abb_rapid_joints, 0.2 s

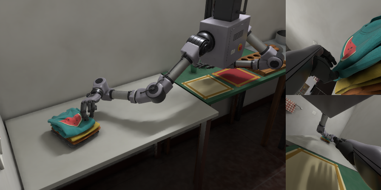R joints -61 14 141 -96 60 96, 108 -39 862, 9 60 -80, 36 72 59, 29, tips 55 104 74, 30 143 97, 5 154 102, -20 144 98, -44 122 85. L joints 8 53 65 -24 -98 79, 278 823 897, -51 48 -72, 14 -78 -61, 22, tips 15 -28 124, 22 -65 125, 5 -65 125, -11 -40 66, -27 -37 60. Torso joints 349. Base. Camera -676 1438 1703, 58 -63 -52, -74 -67 -2
T_ROB_R: MoveAbsJ [-60.6,13.6,140.7,-96.4,59.9,96.3], vmax, fine, tool0;
T_ROB_R: g_MoveTo 29.3;
T_ROB_R: Set_thumb [55.3,103.9,74.0];
T_ROB_R: Set_index [30.2,142.8,97.4];
T_ROB_R: Set_middle [5.0,153.7,102.2];
T_ROB_R: Set_ring [-20.1,144.4,97.9];
T_ROB_R: Set_little [-44.3,122.0,85.3];
T_ROB_L: MoveAbsJ [8.4,53.5,64.7,-23.9,-98.1,79.2], vmax, fine, tool0;
T_ROB_L: g_MoveTo 22.0;
T_ROB_L: Set_thumb [15.1,-28.4,124.1];
T_ROB_L: Set_index [22.1,-65.3,125.1];
T_ROB_L: Set_middle [5.0,-65.4,125.2];
T_ROB_L: Set_ring [-11.3,-39.8,66.2];
T_ROB_L: Set_little [-27.0,-37.5,59.5];
Set_torso [348.6];
Set_base [0.0,0.0,0.0];

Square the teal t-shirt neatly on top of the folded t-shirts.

T_ROB_R: g_MoveTo 28.9;
T_ROB_R: Set_index [30.2,142.6,97.6];
T_ROB_R: Set_middle [5.0,153.4,102.4];
T_ROB_R: Set_ring [-20.1,143.7,97.9];
T_ROB_R: Set_little [-44.3,122.0,85.4];
T_ROB_L: MoveAbsJ [8.1,53.4,65.0,-23.9,-98.3,79.3], vmax, fine, tool0;
T_ROB_L: g_MoveTo 15.3;
T_ROB_L: Set_thumb [15.1,-31.7,124.1];
T_ROB_L: Set_index [22.1,-61.4,125.1];
T_ROB_L: Set_middle [5.0,-60.5,125.2];
T_ROB_L: Set_ring [-11.3,-39.7,66.4];
T_ROB_L: Set_little [-27.0,-37.3,60.1];
